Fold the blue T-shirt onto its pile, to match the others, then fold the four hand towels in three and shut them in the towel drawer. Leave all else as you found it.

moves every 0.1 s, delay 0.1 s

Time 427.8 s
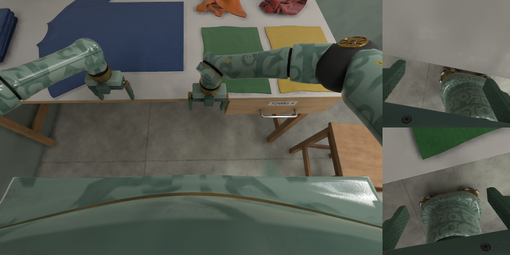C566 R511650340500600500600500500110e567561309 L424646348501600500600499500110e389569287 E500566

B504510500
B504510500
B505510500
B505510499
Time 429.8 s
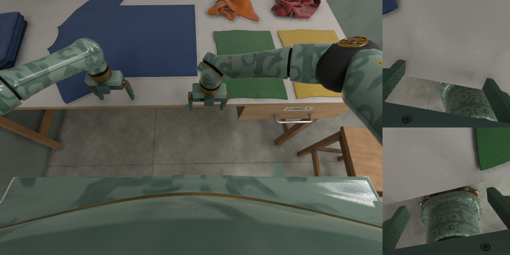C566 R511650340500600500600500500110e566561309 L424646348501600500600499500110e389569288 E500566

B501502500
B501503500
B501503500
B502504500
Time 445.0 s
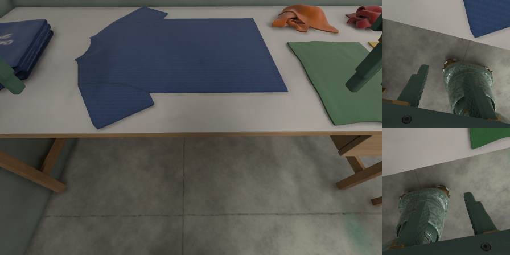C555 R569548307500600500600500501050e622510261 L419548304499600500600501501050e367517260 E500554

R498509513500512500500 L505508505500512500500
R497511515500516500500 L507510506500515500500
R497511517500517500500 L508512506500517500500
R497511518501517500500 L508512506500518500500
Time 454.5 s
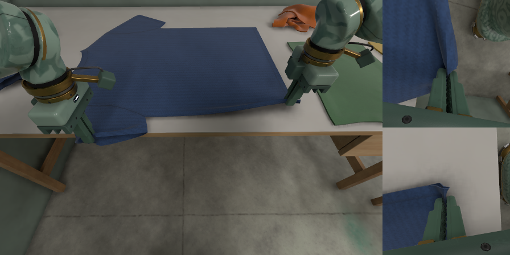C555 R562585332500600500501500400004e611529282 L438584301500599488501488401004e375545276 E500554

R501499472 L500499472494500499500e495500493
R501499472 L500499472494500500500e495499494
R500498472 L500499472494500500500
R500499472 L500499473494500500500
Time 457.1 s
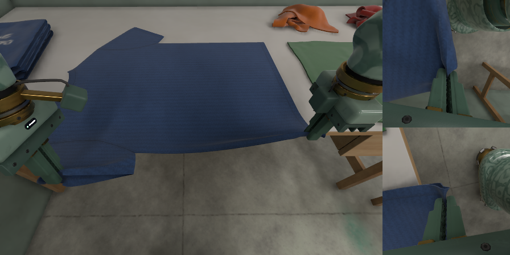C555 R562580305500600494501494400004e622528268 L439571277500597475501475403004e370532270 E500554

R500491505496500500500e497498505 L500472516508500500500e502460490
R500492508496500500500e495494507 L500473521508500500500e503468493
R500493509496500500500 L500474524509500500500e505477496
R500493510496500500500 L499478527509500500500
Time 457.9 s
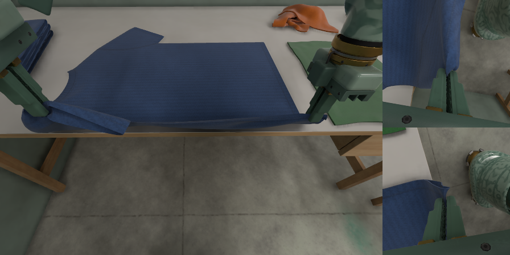C555 R562574312500598482501482402004e616524275 L438550296501600498501498400004e374510267 E500554

R500498512496500499500 L500491533505500500500
R499498512497500499500 L499492533506500500500
R499498512497500500500 L499494533505500500500
R500499512496500500500 L499497533504500500500
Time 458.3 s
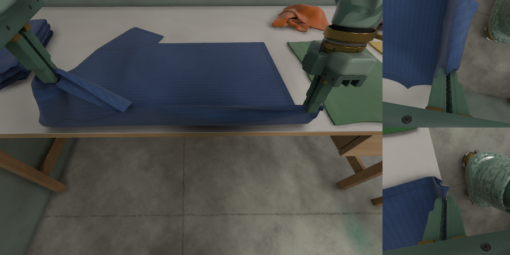C555 R562573317501597476501476403004e612522279 L438546311500600505501505400004e377509272 E500554

R500500513496500500500 L500499534
R500500512497500500500 L500503533501500500500
R500501512497500500500 L499505532499500500500
R500502511496500500500 L499508532499500500500
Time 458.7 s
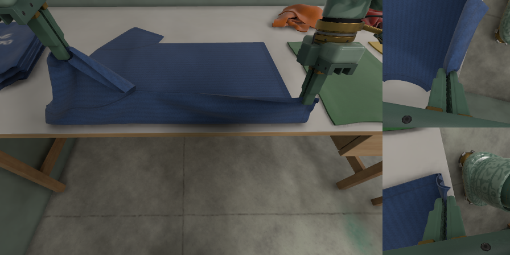C555 R562573323500595470501470405004e606521285 L438546327500600507501507400004e384511280 E500554

R500503511496500500500 L500510531499500500500
R500503510497500500500 L500511530499500500500
R500503510497500500500 L499512529499500500500
R500504509496500499500 L499515528499500500500
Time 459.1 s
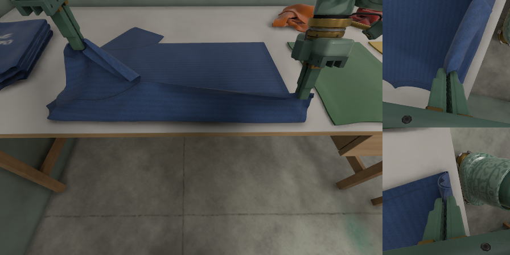C555 R562574328500594465501465406004e602521288 L438550339500600505501505400004e389513285 E500554

R499505509496500499500 L500518528499500500500
R499506509496500500500 L500521526498500501500
R500506508496500500500 L500523524498500501500
R500506507496500500500 L500525521499500500500
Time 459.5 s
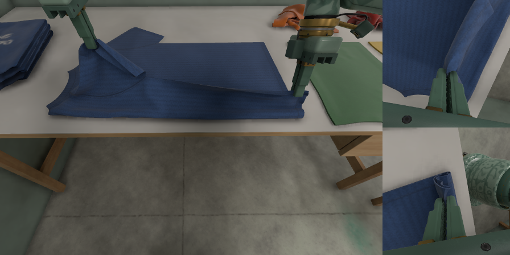C555 R561577332501591459501459409004e597521292 L438557351500600501501501400004e397518292 E500554

R500507505497500500500 L500527517499500500500
R500507504496500500500 L500529513499500500500
R500507503496500500500 L500530511498500500500
R499508502496500500500 L500532510498500500500
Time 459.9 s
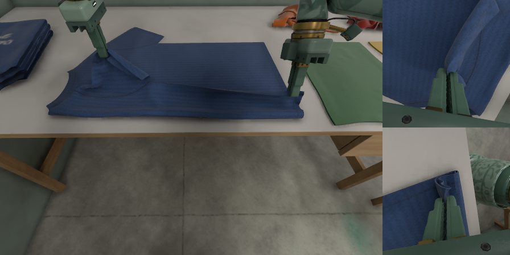C555 R562580335500589454501454411004e591523295 L438568359500600499501499400004e403525297 E500554

R500508501496500500500 L500532508498500500500
R500507501497500500500 L500526506
R500504501498500500500 L500518505
R500502500 L500509502500500500500
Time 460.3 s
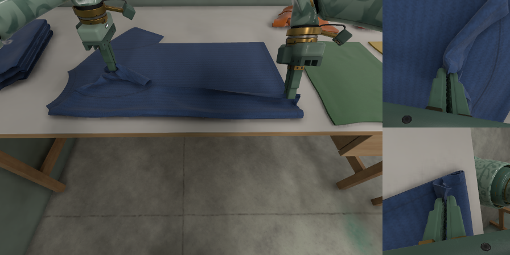C555 R561583336500586449501449414004e587525297 L438581363500600495501495400004e408532299 E500554

hold
hold
hold
hold
R500499499499500500500
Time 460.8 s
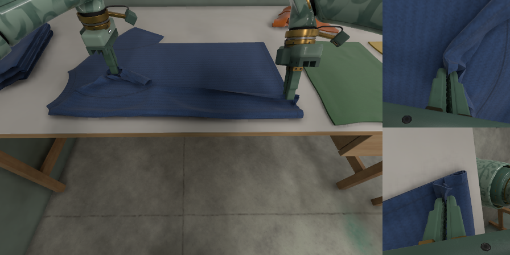C555 R561584336500585448501448415004e586525298 L438584364500600495501495400004e409534300 E500554

hold
hold
R500500500 L500500505504500500500
R500502501 L500501511507500500500
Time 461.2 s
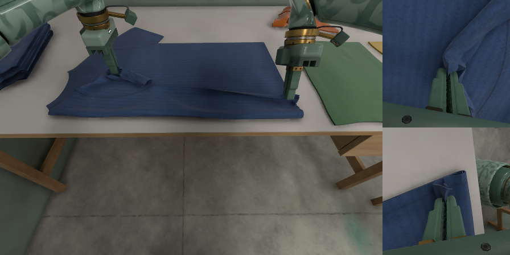C555 R561584336500585447501447415004e586525298 L438584364500600496501496400004e409534300 E500554

R500503502 L500502513508500500500
R500502502 L500502513509500500500
L500501508
hold
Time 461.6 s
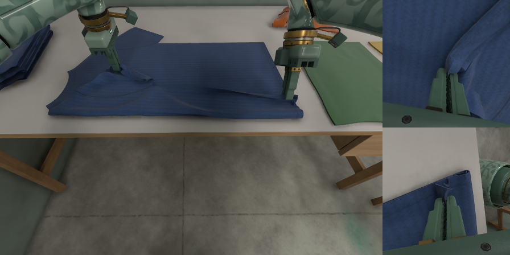C555 R561585337500585447501447415004e585526299 L438585369500600507501507400004e408535299 E500554

L500499500501500500500
hold
L500499499
hold
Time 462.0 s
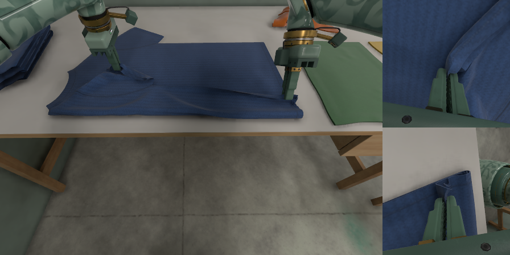C555 R561585337500585447501447415004e585526299 L438585370500600508501508400004e407536299 E500554

R500500499500500500523 L500499499500500500524
hold
hold
hold
hold
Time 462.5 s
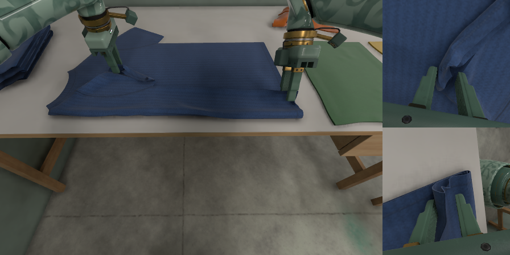C555 R561585337500585447501447415027e585526299 L438585370500600508501508400028e407536299 E500554

hold
R500498501500500500517 L500499500500500500522
R500496506 L500495504502500500500
R500492513501500500500 L500491508504500500500
R500487519503500500500 L500485510506500500500
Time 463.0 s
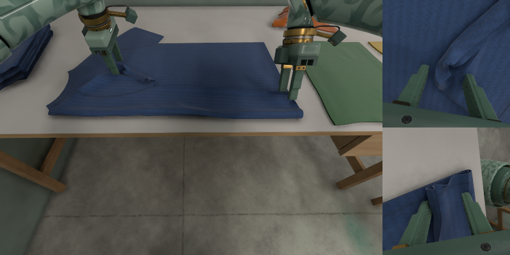C555 R561584339500585447501447415044e583526299 L438584371500600510501510400050e408535299 E500554

R500483522506500500500 L500481509507500500500
R499480522510500500500 L500477505506500500500
R500478521514500499500 L500474501504500501500
R500476519516500500500 L500472499503500500500
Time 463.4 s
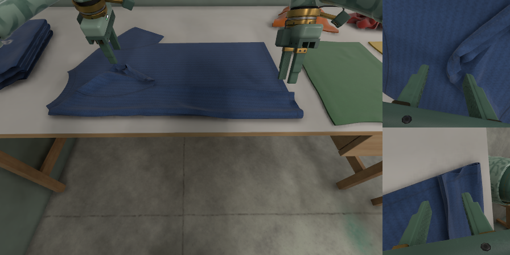C555 R561577349500590457501457410044e575523301 L438576374500598518501518402050e407532299 E500554

R500474518516500500500 L500472499503500500500
R500473518515500500500 L499472499503500500500
R500474517515500500500 L500472499503500500500
R500479514513500500500 L500477499503500500500
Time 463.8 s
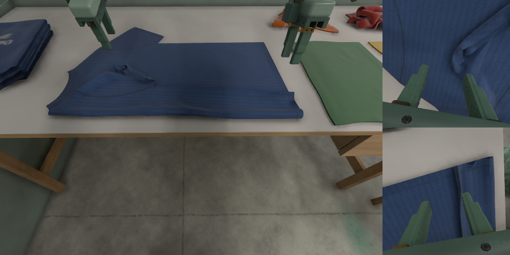C555 R561566357500598479501479402044e579517299 L438564374500597522501522403050e406527298 E500554

R500485510509500500500 L501483499
R500492505505500500500 L500491500
R500497501 L500497500
hold
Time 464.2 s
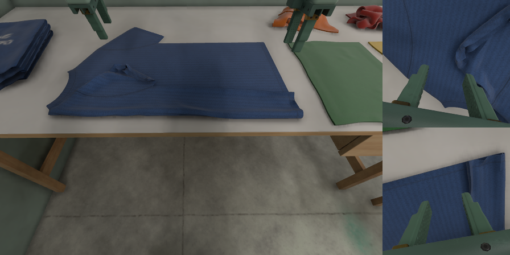C555 R561561360500600490501490401044e582513297 L438558374500597524501524403050e406524298 E500554

hold
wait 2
B501500500
B502500500
B503500500
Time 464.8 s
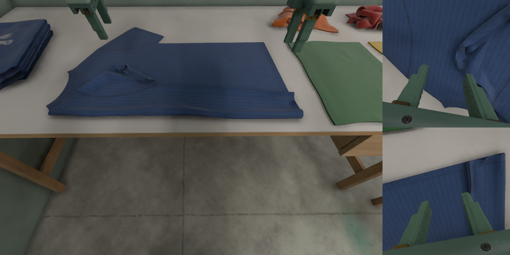C555 R561561360500600490501490401044e582513297 L438558374500597524501524403050e406524298 E500554

B504500500
B505500500
B506500500
B507499500
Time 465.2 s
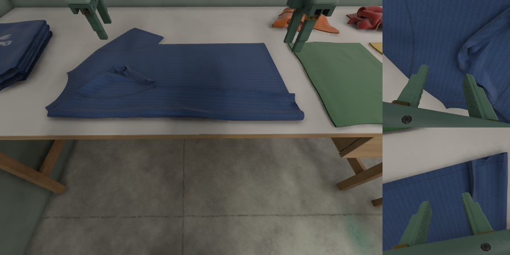C555 R561561360500599490501490401044e582513297 L438558374500597524501524403050e406524298 E500554

B508499500
B508500500
B509500501
B510500501
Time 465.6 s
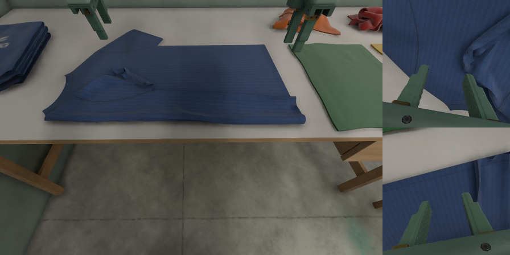C555 R561561360500599490501490401044e582513297 L438558374500597524501524403050e406524298 E500554

B511499500
B512499500
B512500500
B513500500
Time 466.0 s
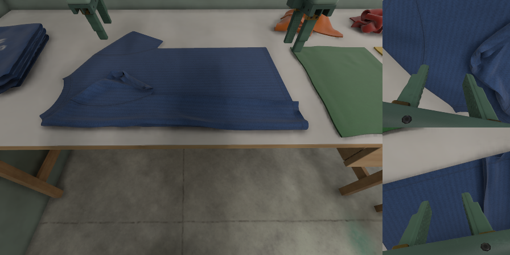C555 R561561360500599490501490401044e582513297 L438558374500597524501524403050e406524298 E500554

B514499500
B514499500
B514499501
B515499501
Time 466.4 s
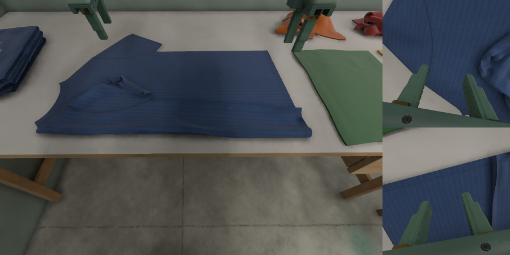C555 R561561360500599490501490401044e582513297 L438558374500597524501524403050e406524298 E500554

B515500500
B516500500
B516499500
B516499501
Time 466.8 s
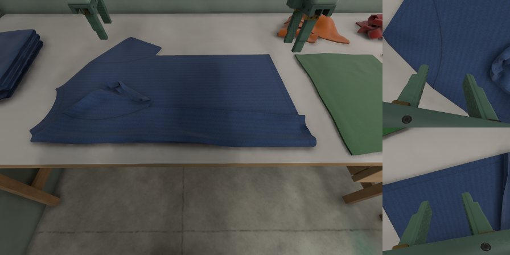C555 R561561360500599490501490401044e582513297 L438558374500597524501524403050e406524298 E500554

B516499501
B517499500
B517500500
B517500500
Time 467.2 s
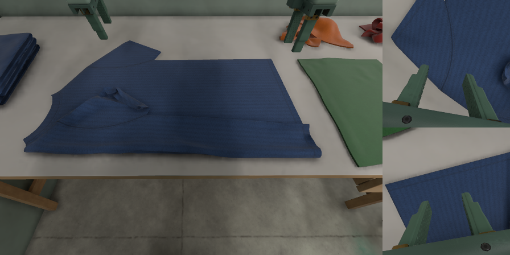C555 R561561360500599490501490401044e582513298 L438558374500597524501524403050e406524299 E500554

B516499500
B516499501
B517499501
B517499500
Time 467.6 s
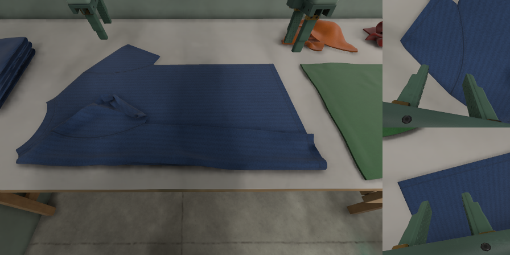C555 R561561360500599490501490401044e582513297 L438558374500597524501524403050e406524298 E500554

B516499500
R500499499 B515500500
B515500500
B515499500
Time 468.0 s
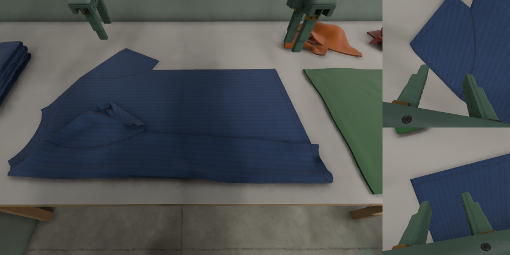C555 R561561360500599490501490401044e582513297 L438558374500597524501524403050e406524298 E500554

B515499501
B515499501
B514500500
B513500500
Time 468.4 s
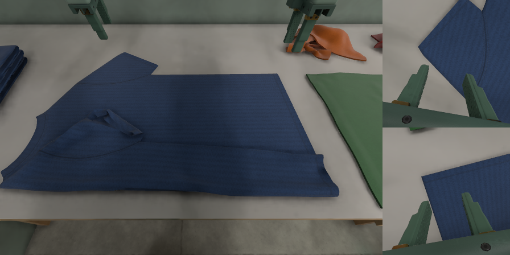C555 R561561360500599490501490401044e582513297 L438558374500597524501524403050e406524298 E500554

B512499500
B511499500
B511500500
B511500500
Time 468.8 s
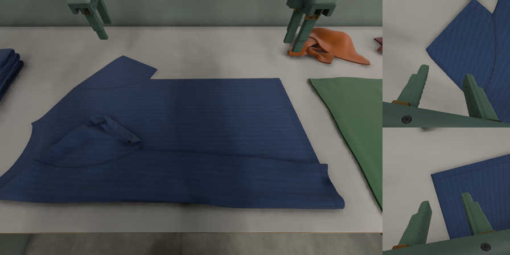C555 R561561360500599490501490401044e582513297 L438558374500597524501524403050e406524298 E500554

B510499501
B508499501
B507500500
B507500500
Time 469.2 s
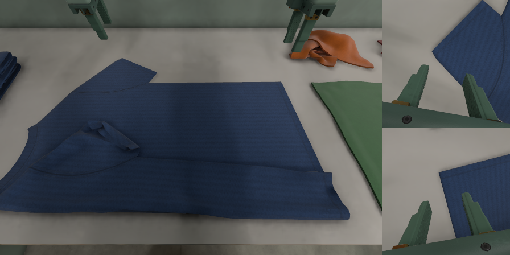C555 R561561360500599490501490401044e582513297 L438558374500597524501524403050e406524298 E500554

B507500500
B506500500
B504500500
B503500500
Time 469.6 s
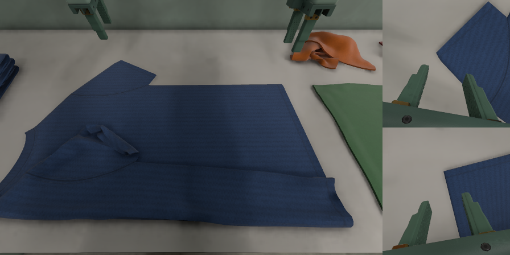C555 R561561360500599490501490401044e582513297 L438558374500597524501524403050e406524298 E500554

B502500500
B502500500
hold
hold
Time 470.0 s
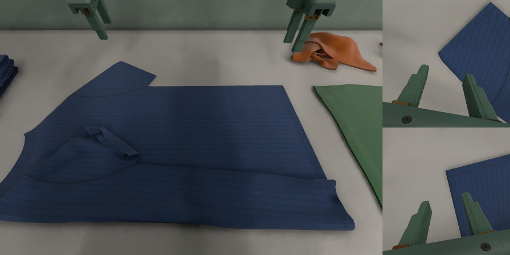C555 R561561360500599490501490401044e582513297 L438558374500597524501524403050e406524298 E500554

hold
R500503497 L499503499499500500500
R499508494501500500500 L498509499497500500500
R499513491502500500500 L497515498495500500500
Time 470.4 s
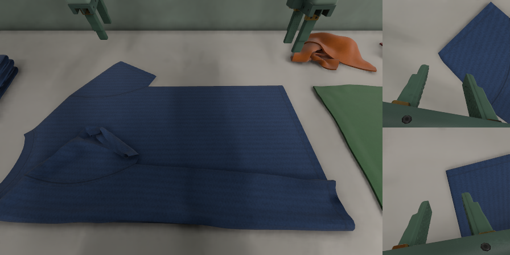C555 R561561360500599490501490401044e582514297 L438559374500597524501524403050e407524298 E500554

R498516488503500500500 L496518497494500500500
R497517486503500500500 L495521497494500500500
R497517485503500501500 L495521497493500500500
R498517486503501501500 L495520497493501500500
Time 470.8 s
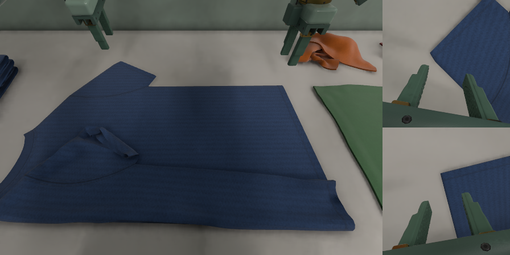C555 R560568356501600494501494400044e591517294 L436567374500599516501516401050e408527299 E500554

R499518488503501501500 L496520497494500500500
R499518490502500500500 L497520498494500500500
R499518493502500500500 L497521498494500500500
R499519496502500500500 L499520498495500500500
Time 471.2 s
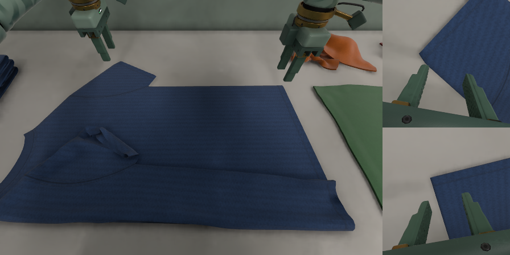C555 R560576351500600498500498400044e598522291 L434576373500600506501506400050e413531301 E500554

R500518498 L499520498497500500500
R500518499 L500521499
R499518499 L500520500
R500515499 L500516500
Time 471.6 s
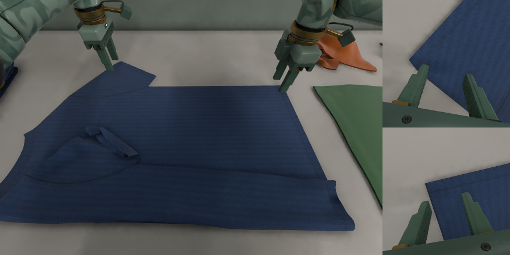C555 R559584350500600500500500400044e600526291 L434585372500600500500500400050e415535302 E500554

R500511499 L500511499
R500505499 L500506499
hold
R500500499
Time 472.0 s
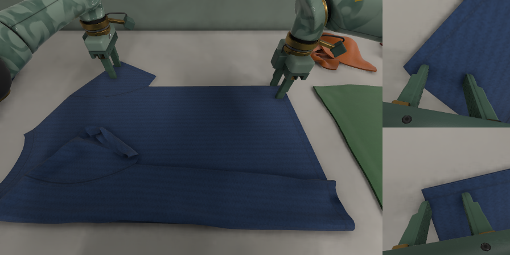C555 R559589350500600500500500400044e600529291 L434590372501600501500501400050e415538302 E500554

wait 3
R500501499 L500501500
R500502499 L500502500
hold
hold
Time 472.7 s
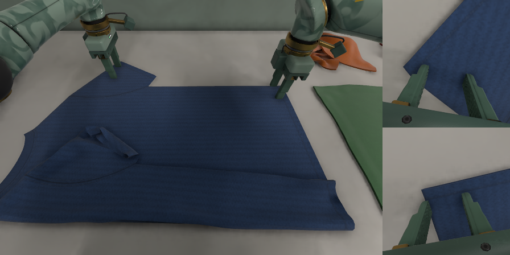C555 R559590350500600500500500400044e600529291 L434590373500600501500501400050e416538302 E500554

R500502500500500500493 L499502500500500500493
hold
L500502500500500500493
hold
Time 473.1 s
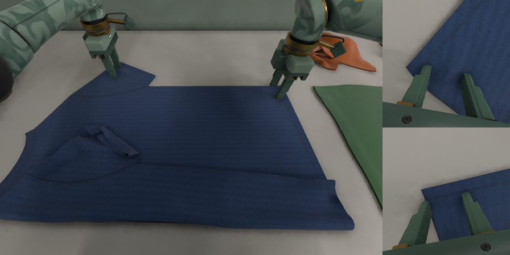C555 R559590350500600500500500400044e600529291 L434590373501600500500500400036e416539302 E500554

L500502500500500501493
hold
R500502500500500500493 L499502500500500500493
hold
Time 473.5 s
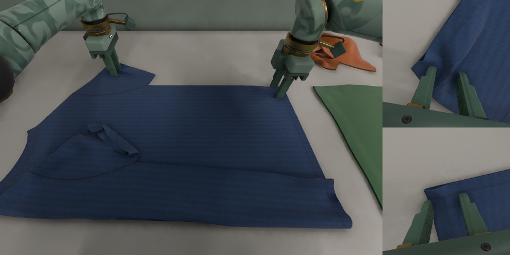C555 R559590350500600500500500400031e600529291 L434590372500600500500500400023e416538302 E500554

R500502500501500500493 L499502500500500500493
hold
R500502501500500500493 L499502500500500500494
hold
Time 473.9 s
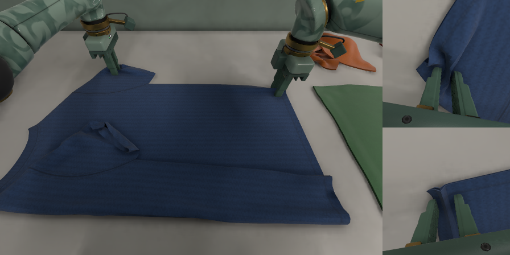C555 R559590350500600500500500400017e600529291 L434590372500600500500500400011e416539302 E500554

R500502500500500500493 L500502500500499500496
hold
R500502500500500500496 L499502500500500500497
hold
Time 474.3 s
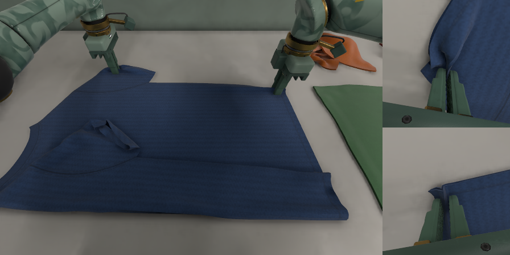C555 R559590350500600500500500400005e600529291 L434590372500600500500500400004e416539302 E500554

R500502500500500500497
hold
hold
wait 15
R500499499501500500500 L500495498
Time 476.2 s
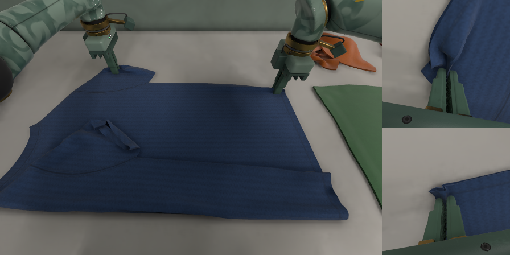C555 R559590350500600500500500400004e600529291 L434590372501600500500500400004e416539302 E500554

R500495498502500500500 L500487495
R501489497503500500500 L500477493501500500500
R501484496504500500500 L501469490502500500500
R500483495504500500500 L501467489e485481494
